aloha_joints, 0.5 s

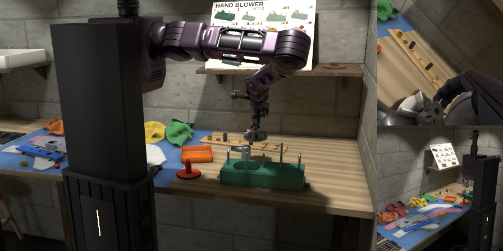R joints 57 88 -92 130 31 -37 54, 370 -283 167, 1 0 -100, 96 26 1, 24, tips 12 20 104, 20 58 105, 5 55 105, -8 35 47, -18 35 43. Torso joints 779. Base. Camera -890 -747 579, 82 49 -29, 50 -87 -4
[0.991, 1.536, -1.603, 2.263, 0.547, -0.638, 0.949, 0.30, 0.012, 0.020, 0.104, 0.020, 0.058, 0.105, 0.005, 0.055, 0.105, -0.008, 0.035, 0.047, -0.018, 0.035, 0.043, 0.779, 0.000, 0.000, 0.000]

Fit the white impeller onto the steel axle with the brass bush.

[0.994, 1.771, -1.874, 2.443, 0.170, -0.519, 1.138, 0.11, 0.014, 0.036, 0.100, 0.019, 0.050, 0.103, 0.005, 0.049, 0.103, -0.009, 0.036, 0.047, -0.018, 0.035, 0.043, 0.779, 0.000, 0.000, 0.000]
